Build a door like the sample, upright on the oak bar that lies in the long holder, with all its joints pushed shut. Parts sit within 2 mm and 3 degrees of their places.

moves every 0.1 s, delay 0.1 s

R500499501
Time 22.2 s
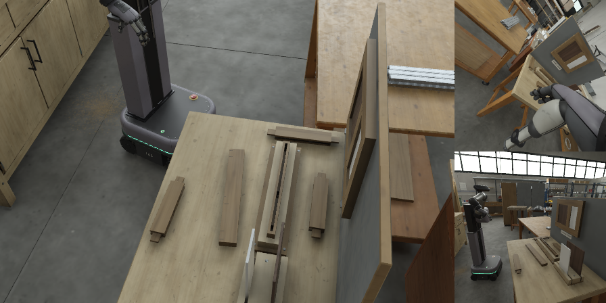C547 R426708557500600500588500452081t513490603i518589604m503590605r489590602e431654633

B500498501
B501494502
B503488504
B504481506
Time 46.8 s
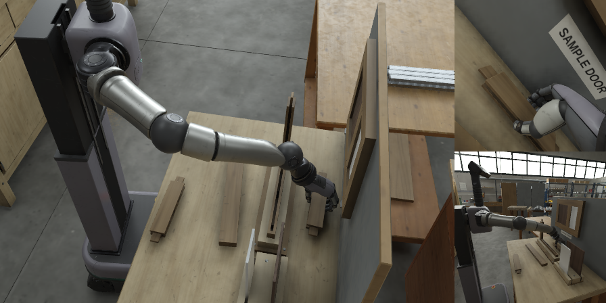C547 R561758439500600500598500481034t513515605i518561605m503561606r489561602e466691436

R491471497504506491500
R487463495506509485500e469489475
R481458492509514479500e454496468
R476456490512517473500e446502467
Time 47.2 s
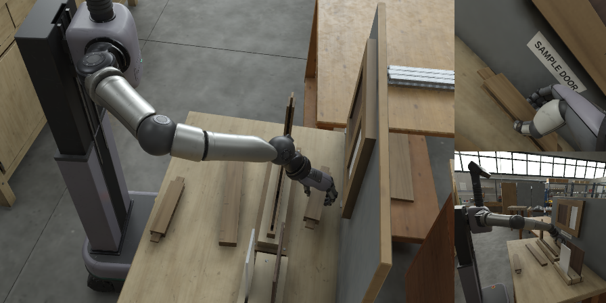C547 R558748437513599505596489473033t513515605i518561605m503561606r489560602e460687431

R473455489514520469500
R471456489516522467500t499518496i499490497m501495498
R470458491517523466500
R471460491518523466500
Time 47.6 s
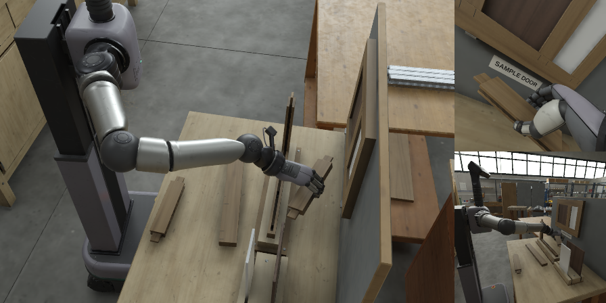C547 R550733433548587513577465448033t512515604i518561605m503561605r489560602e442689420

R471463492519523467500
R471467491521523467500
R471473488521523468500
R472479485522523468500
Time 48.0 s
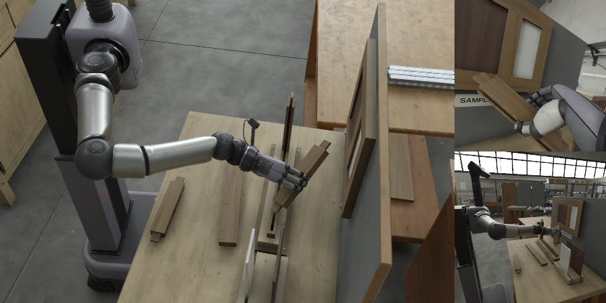C547 R541721430581558511543456421033t512515604i517561605m504561605r489561602e428691417

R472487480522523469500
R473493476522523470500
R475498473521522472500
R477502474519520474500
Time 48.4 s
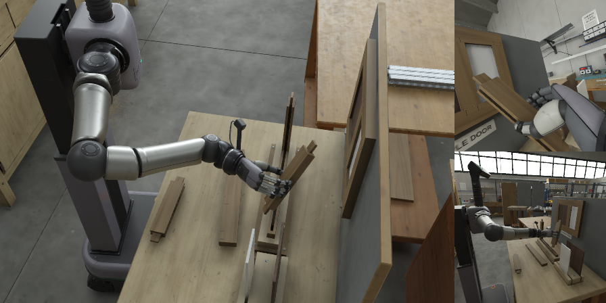C547 R532715421597524497504471404033t512515604i517561605m504561605r489561602e424692416

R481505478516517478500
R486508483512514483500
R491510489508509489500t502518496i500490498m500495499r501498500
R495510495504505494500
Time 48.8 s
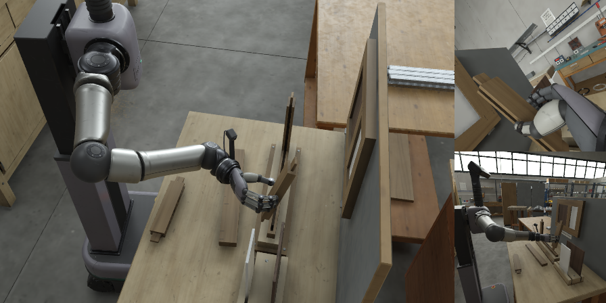C547 R526717413598501479479492402033t512515604i517561605m504561605r489561602e426693416

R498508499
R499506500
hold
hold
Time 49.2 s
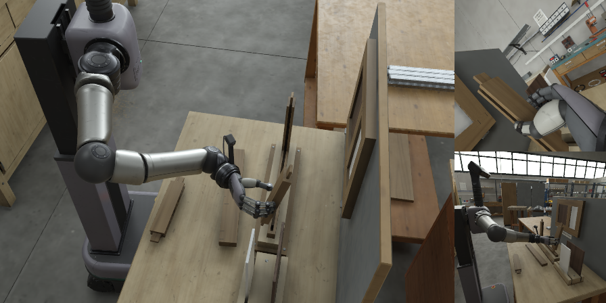C547 R525719412597499477477494403033t512515604i518561605m503561605r490561602e427694417

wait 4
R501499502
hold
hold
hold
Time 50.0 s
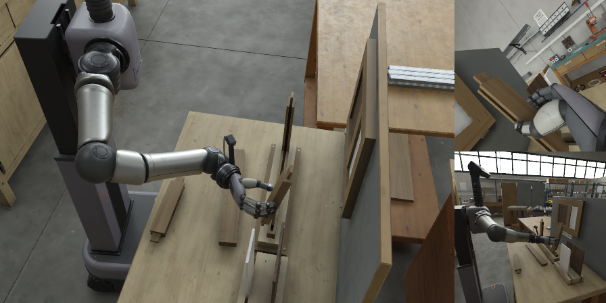C547 R525720412597499478478494403033t512515604i518561605m503561605r490561602e428694417

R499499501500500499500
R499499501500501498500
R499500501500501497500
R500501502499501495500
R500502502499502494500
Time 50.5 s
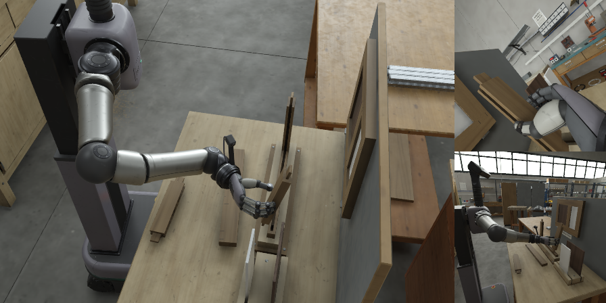C547 R525720412597497477477495403033t512515604i518561605m503561605r490561602e428694417

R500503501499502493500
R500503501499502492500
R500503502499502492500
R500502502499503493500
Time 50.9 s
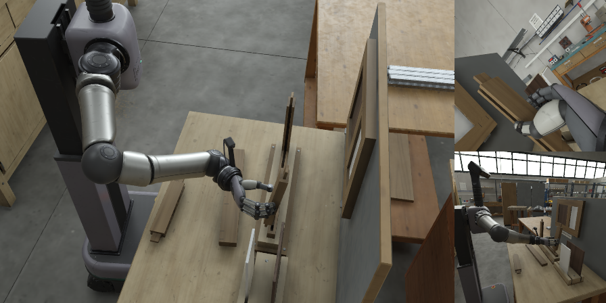C547 R525721412596488475474496404033t512515604i518561605m503561605r490561602e432696418

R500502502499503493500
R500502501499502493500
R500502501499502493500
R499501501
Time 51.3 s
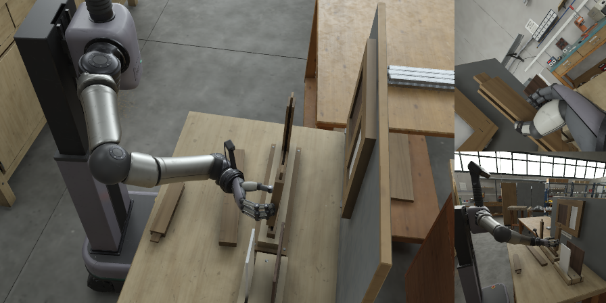C547 R525721412594481472471497404033t512515604i518561605m503561605r490561602e435697418

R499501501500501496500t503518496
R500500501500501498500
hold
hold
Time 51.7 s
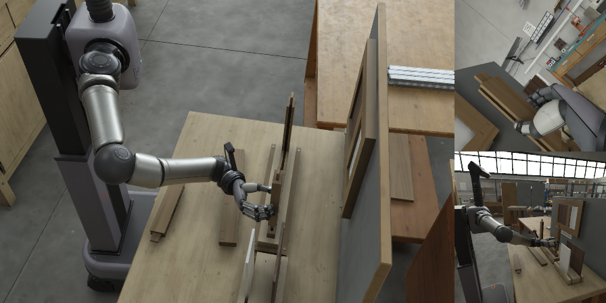C547 R525722412593476471470498405033t514515604i518561605m503561605r490561602e437698419

hold
hold
R499500501499500501500
R499501501497500501500t500517496
R499503501
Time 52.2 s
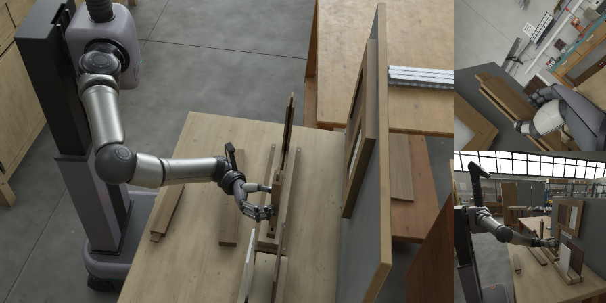C547 R525722412593476471469497405033t514515604i518561605m503561605r490561602e437698419

R499505501
R499506501
R500506501500500501500
R500506501e500506501
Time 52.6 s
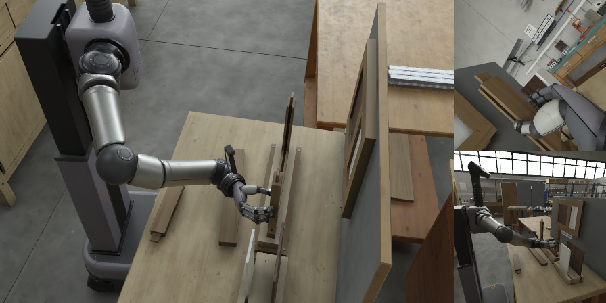C547 R525724412593476471469496405033t513515604i518561605m503561605r490561602e438699419

R500506501
R499506501
R499506501
R499506501
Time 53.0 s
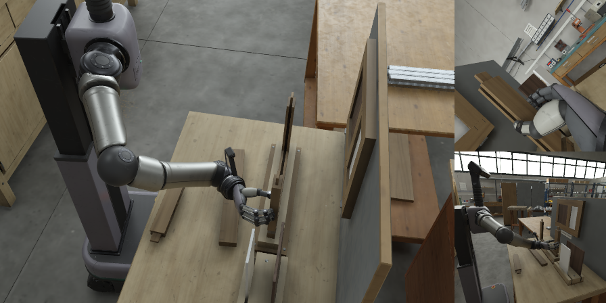C547 R525727412593477471469495405033t513515604i518561605m503561605r490561602e438700420

R500506501
R500506501
hold
hold
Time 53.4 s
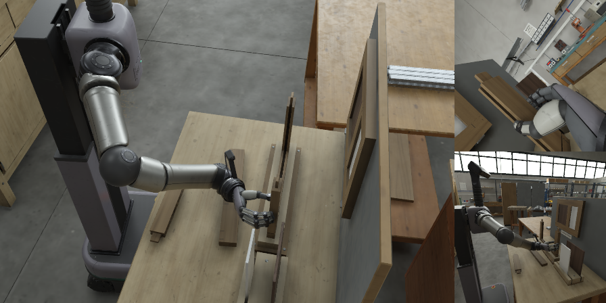C547 R525729412593477471469495405033t513515604i518561605m503561605r490561602e439701420

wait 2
R499499502t500509499i500495499m500497499r500499500
R498499502t501500500i500499500m500499500r500499500
R496499502t500498500i500502500m500502500r500502500
R494499502t500498500i500503500m500503500r500503500
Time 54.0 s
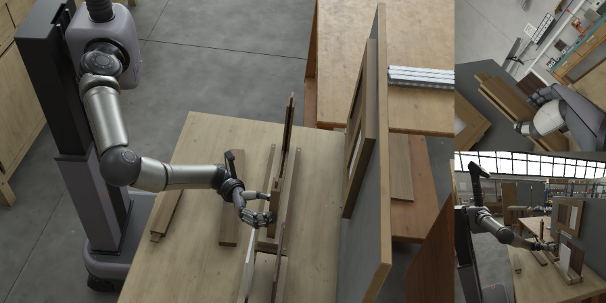C547 R525729412593477471469495405036t514513604i518562605m503562606r490561602e439701420

R488499503t500497500i500504500m500504500r500505500
R483499504501501500500t500493500i500508500m500509500r500510500
R475498505505502502500t499483500i500515500m500516500r500514500
R470497505509505504500t499487500i500514500m500515500r500515500
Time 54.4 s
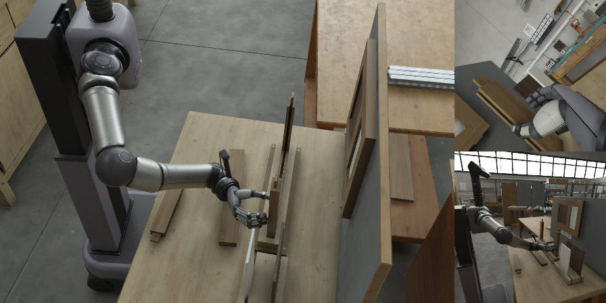C547 R519729413593478470468497405053t513505605i518571606m503571606r490571602e435700419

R466494505515508506500t499492500
R464492504521511509500t500499500
R463489503527514511500
R462488502531515514500
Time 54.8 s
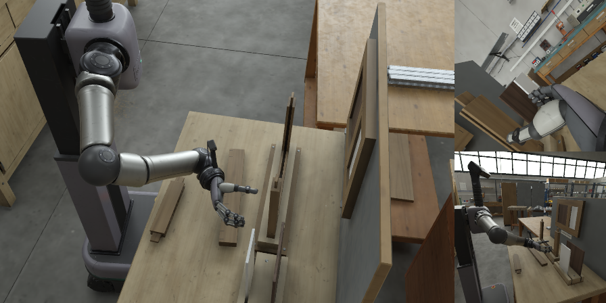C547 R509728413590492458459511409070t512497605i518580605m503581606r490581602e429697417

R462488503533517515500
R462489505534517517500
R463491508533517519500
R465492510531516520500
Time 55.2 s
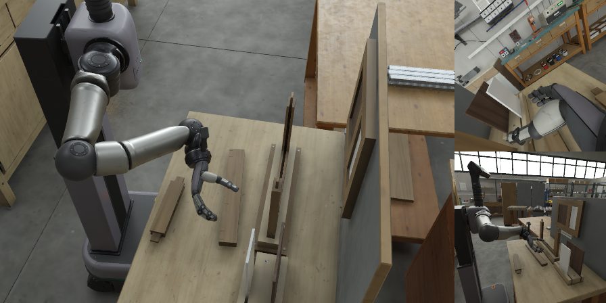C547 R493725414576532444436535432070t513498605i518580605m503581606r490581602e416691416

R472495510524512517500
R481497508517508512500
R487499507512506509500
R490500506510506508500
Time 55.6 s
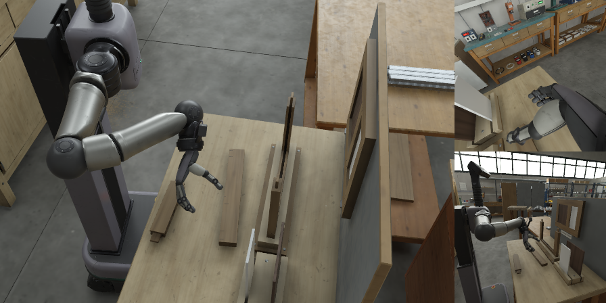C547 R485725416563556447423538448070t513498605i518580605m503581606r490581602e414690416

R490500506509505508500
R490500505509505507500
R488502506510506508500e500494501
R486505509513508509500
